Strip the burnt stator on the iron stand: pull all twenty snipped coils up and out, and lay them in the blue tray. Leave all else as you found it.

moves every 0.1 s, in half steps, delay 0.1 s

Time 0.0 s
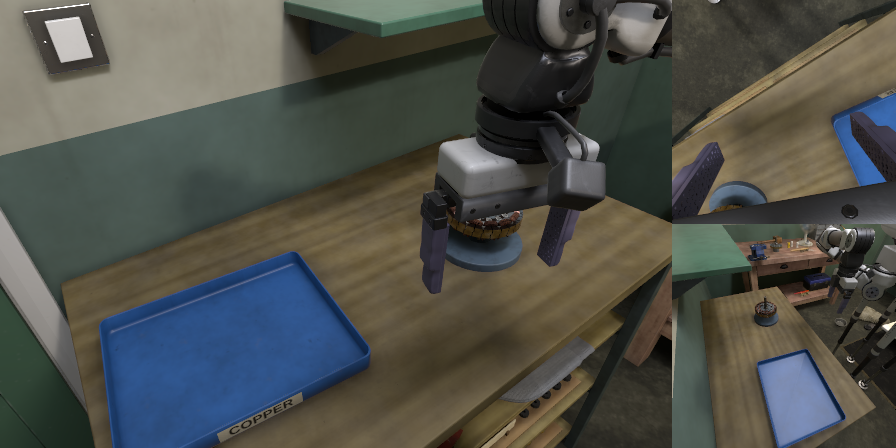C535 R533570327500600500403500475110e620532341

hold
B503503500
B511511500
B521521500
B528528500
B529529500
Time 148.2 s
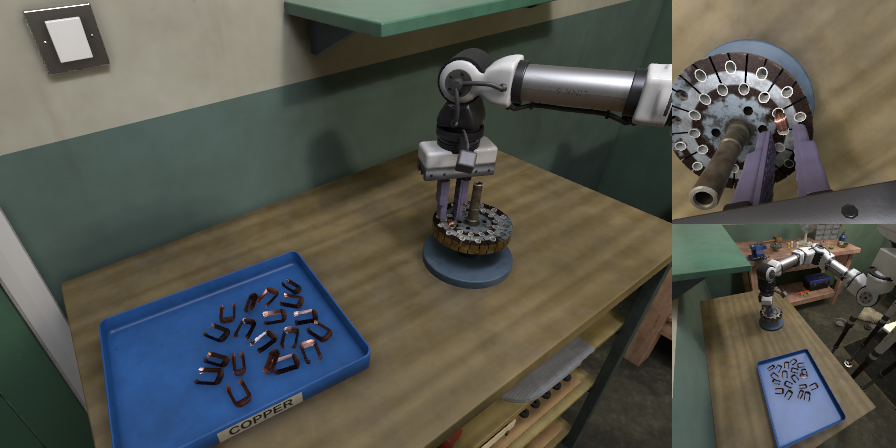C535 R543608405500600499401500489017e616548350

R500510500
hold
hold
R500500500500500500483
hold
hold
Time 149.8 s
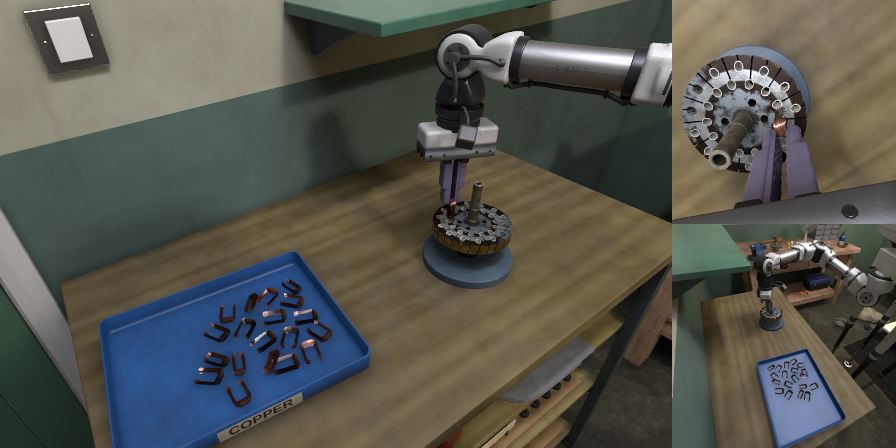C535 R542597404500600496401500489006e614543350

R422486455
R409508449502500500500
R402518454
R397520465
R394520471499500504500
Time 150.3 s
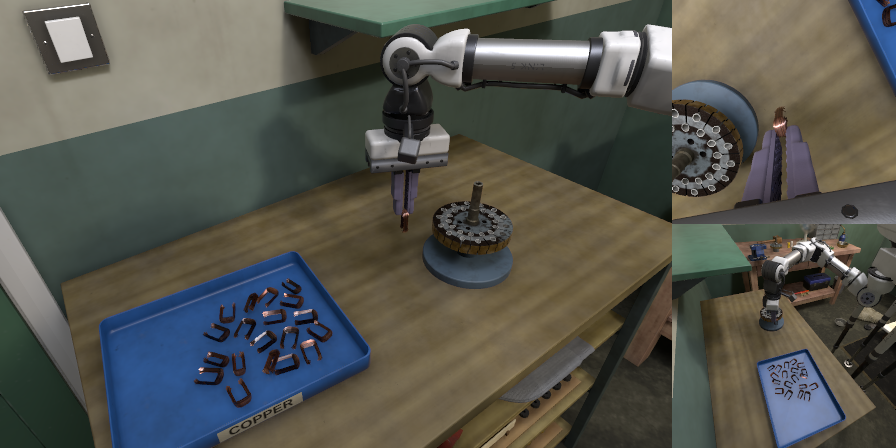C535 R516597391500600500401500489006e600539356

R392520473499500508500
R390520475500500514500
R390520475498500518500
R388520478499500520500e442522519
R388520478499500520500
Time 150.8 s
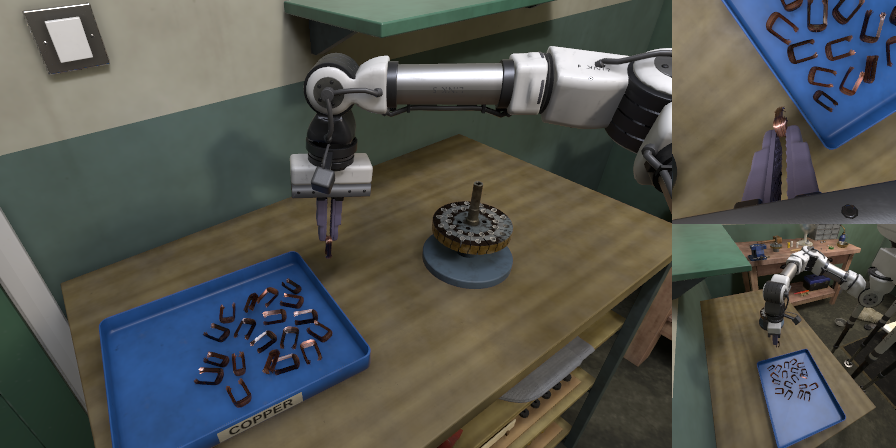C535 R489602385489599498401489489006e585544363

R388520476499500520500
R388520478499502520500
R390518477499500520500
R392520477499500520500
R401536480499500520500
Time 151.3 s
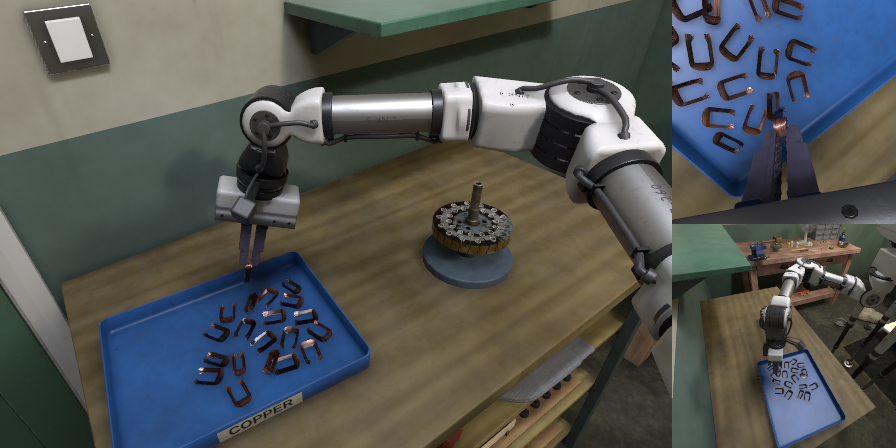C535 R455608377470595496405469490006e563553367

R415552484498500518500
R448558490498500516500
R477554497500502512500
R496538500
R500520502500500502500
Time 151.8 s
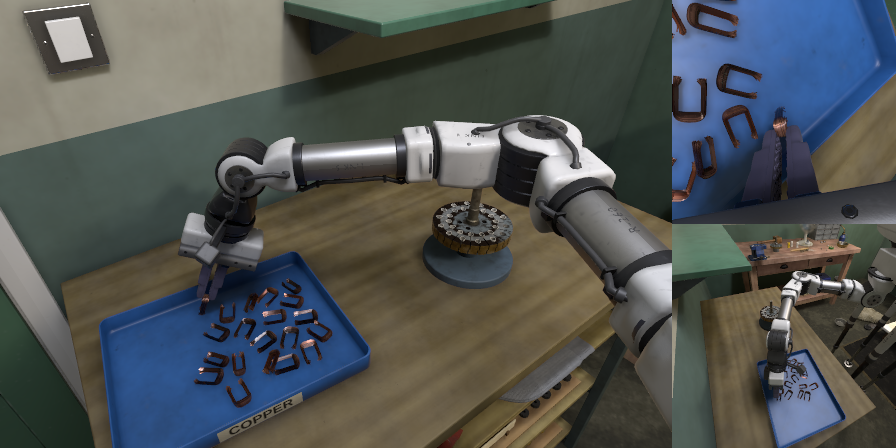C535 R443621374458591495410458490006e558563368

hold
hold
hold
R500500500
R500500500500500500510
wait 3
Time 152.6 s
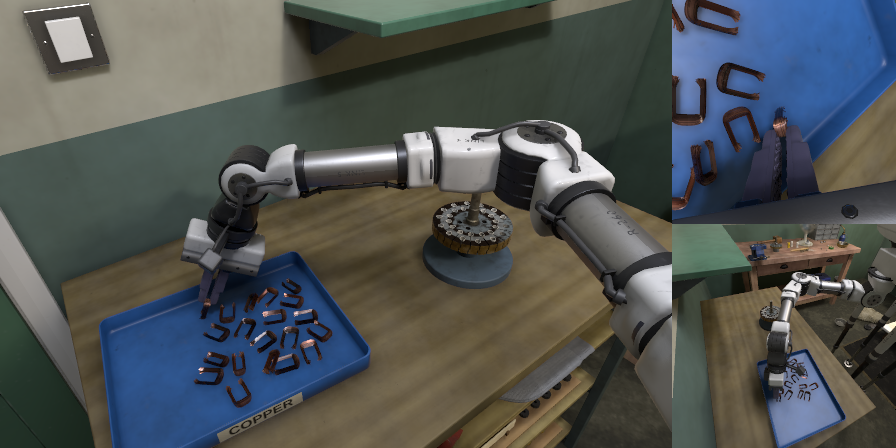C535 R443622375458591495410458490012e558564368

R502496500
R512476500
R529456502
R557450507502506498500
R584458508503514494500
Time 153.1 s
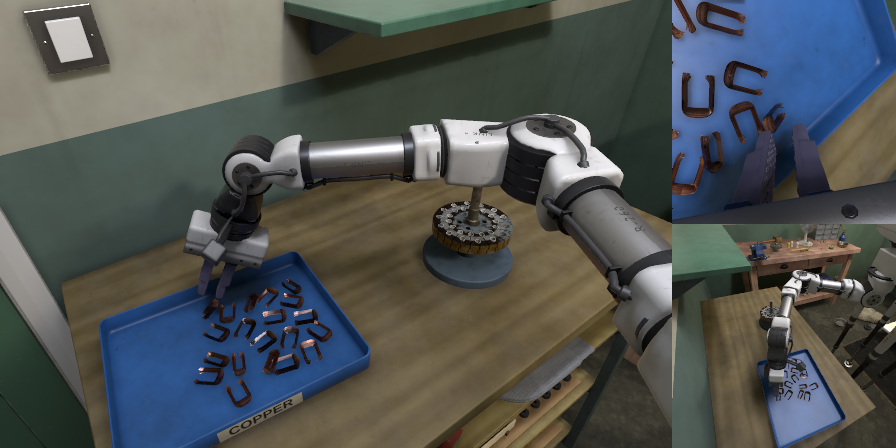C535 R447616375458591495410458491016e565559368

R602474509504522487500
R612492510506528483500
R614500510506530483500
R616502510504532483500
R616502510502532482500
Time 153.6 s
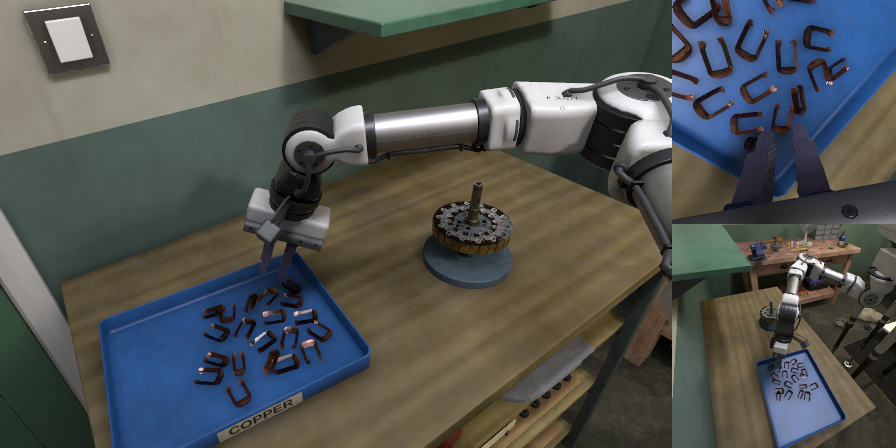C535 R473611377468594507406468508016e582549365

R616502508502530482500e564454468
R616502508502530482500e562462466
R616502508500530482500e565496472
R616502508500530480500e563504472
R616504506498530480500e559494468
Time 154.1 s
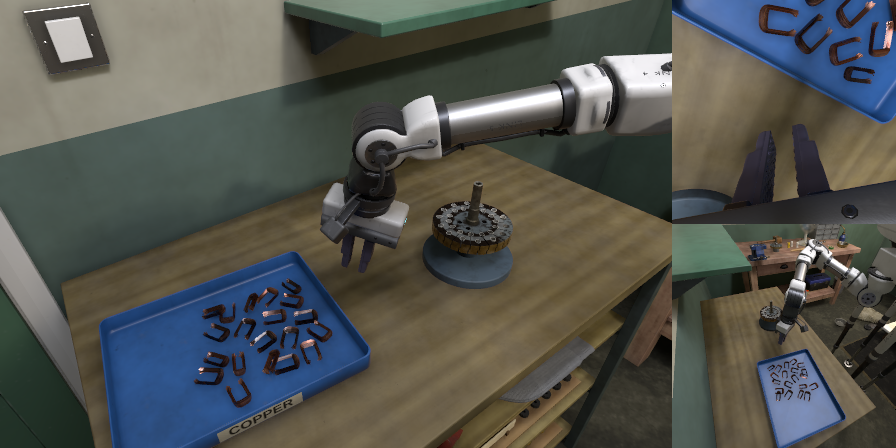C535 R505611380487598516408482535016e601541356

R614510506498530482500e559516472
R608524507498528482500e553522475
R584550510496522484500e534522486
R558566513497516488500
R532564512499510494500
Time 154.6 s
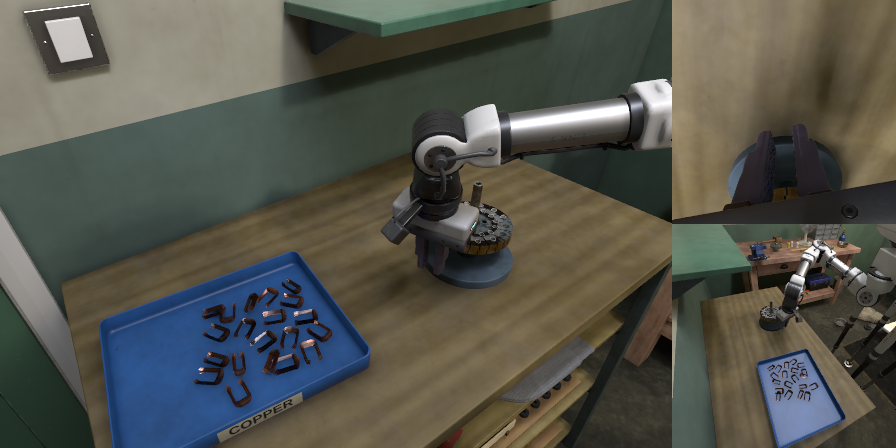C535 R535619382508599514420498560016e617546349

R513548508
R502526504
hold
hold
hold
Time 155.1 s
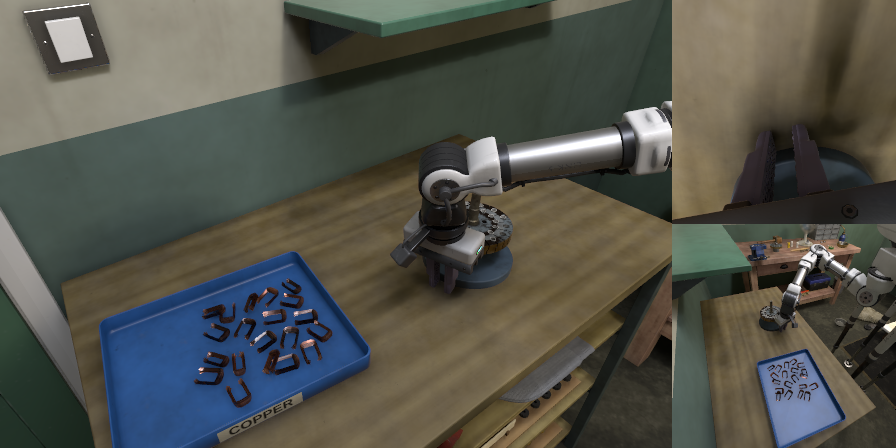C535 R538628384510599514421500562016e617549350

R505498505
R509500511
R512500515
R512500517
R514500518
R517500522
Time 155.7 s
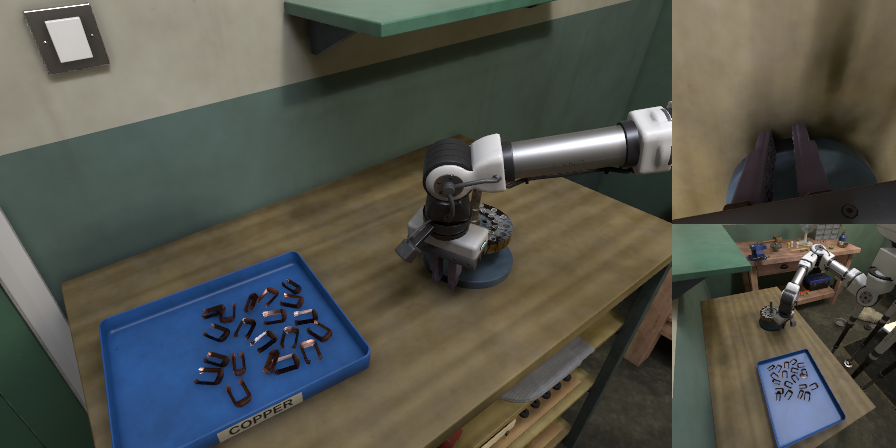C535 R540628386510599513421500562017e618549349

R519502526
R521502526
R521500526
R521500526
R519502524
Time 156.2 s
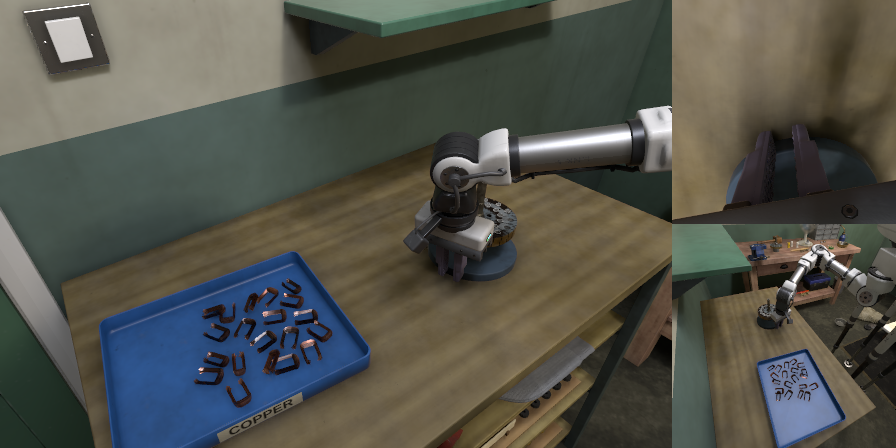C535 R544628391509599513421499562017e620550348

R519502522
R517502520
R514500516
R512500513
hold
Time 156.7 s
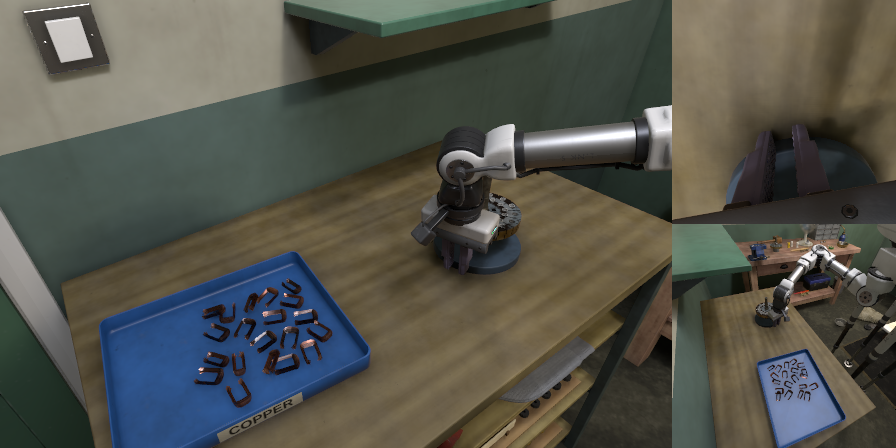C535 R547628395510599513421499562017e621550347

hold
hold
R493490489500500498540
R481476474500500500540
R468456458498500502540
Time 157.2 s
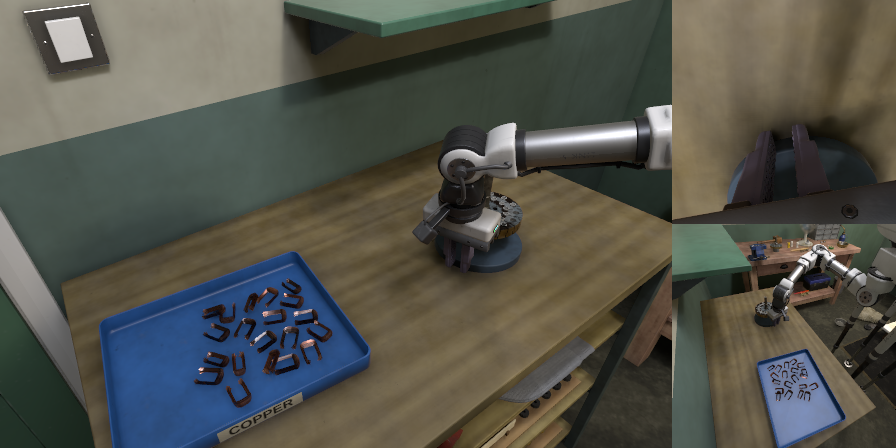C535 R547627395510599513421500562016e621549347

R463440446496500502540
R463426444495500505540
R465416446493500507540
R469410445491500507540e497472490
R469410447489500507540e500500500
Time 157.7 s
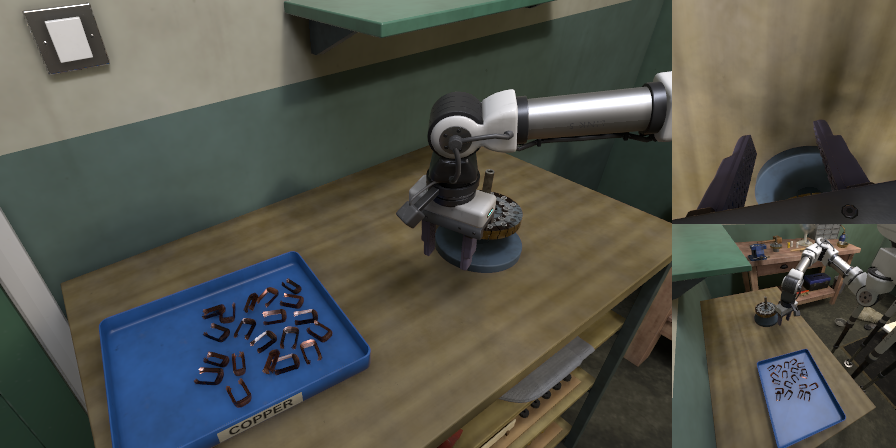C535 R537607380506599509421499562056e619539345

R472416451489500507540e497506504
R474424457489500505540
R479440464493500505531
R485458476495500505500
R494480487
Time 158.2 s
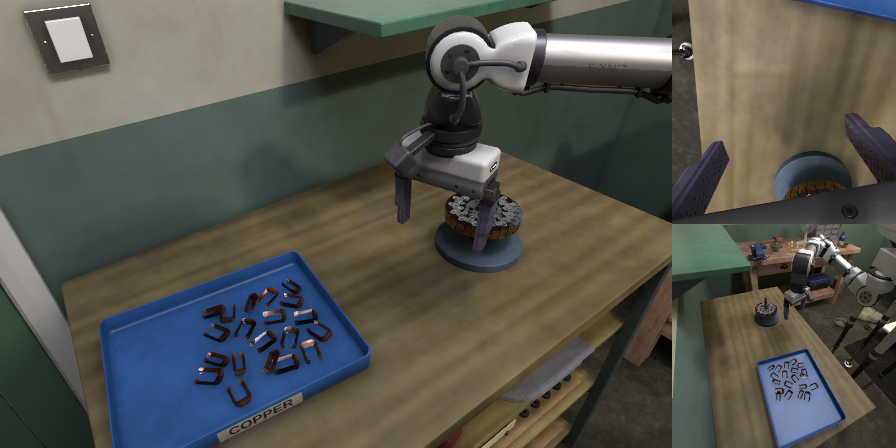C535 R530587368500600501421499562110e618537345

R498494496
hold
hold
hold
hold
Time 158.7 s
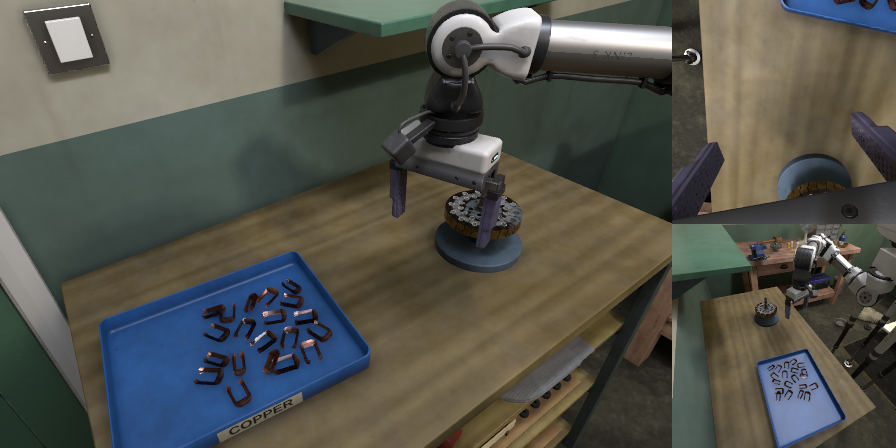C535 R530586367499600500421500562110e618537345

hold
hold
hold
hold
hold
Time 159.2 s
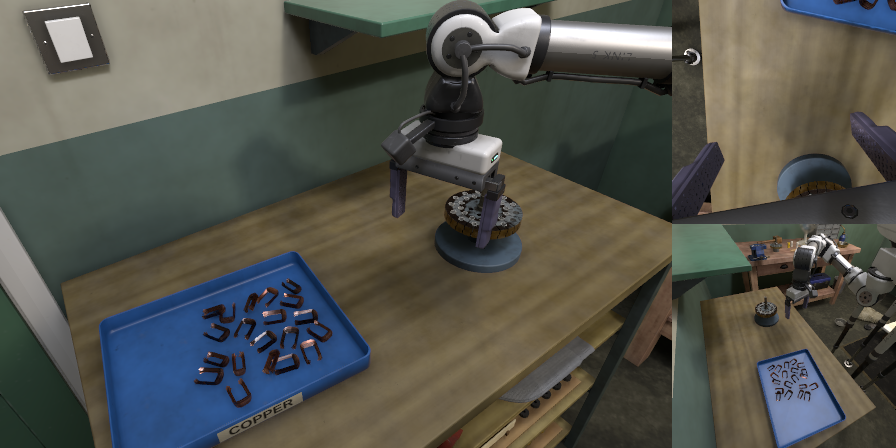C535 R530586367499600500421500562110e618537345

done
